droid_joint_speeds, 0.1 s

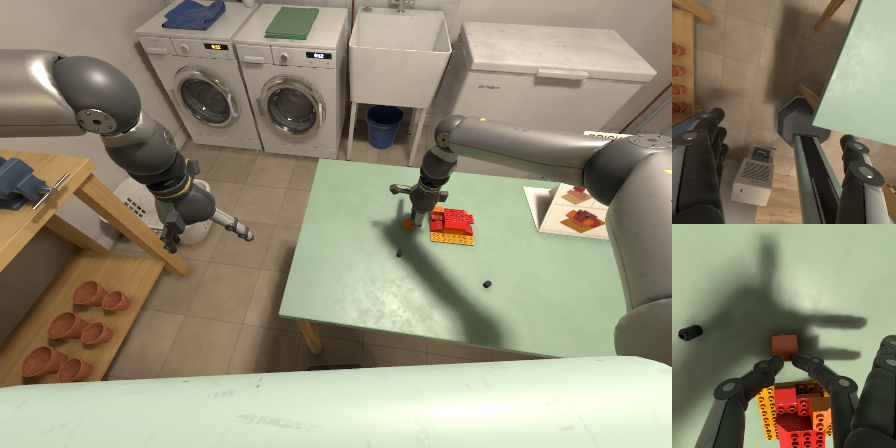R joints 80 36 -103 75 -69 -3 140, 585 -263 859, 1 1 -100, 98 -19 1, 8, tips 0 -9 145, 23 102 129, 0 16 146, -23 102 130. L joints 122 50 -122 129 -72 12 -105, 421 243 1059, 0 0 -100, 0 -100 0, 126, tips 0 76 145, 23 -74 147, 0 -74 147, -23 -74 147. Torso joints 814. Base. Camera 126 -2 1529, 56 -2 -83, -4 -100 0

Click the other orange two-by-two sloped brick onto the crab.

[0.02, 0.02, 0.01, 0.03, -0.03, 0.00, 0.01, 1.00, 0.000, 0.014, -0.004, 0.000, -0.031, 0.021, 0.000, -0.016, -0.010, 0.000, -0.016, 0.015, 0.00, 0.01, 0.00, 0.01, 0.00, 0.00, 0.00, 0.00, 0.000, 0.000, 0.000, 0.000, 0.000, 0.000, 0.000, 0.000, 0.000, 0.000, 0.000, 0.000, 0.000, 0.000, 0.000, 0.00]
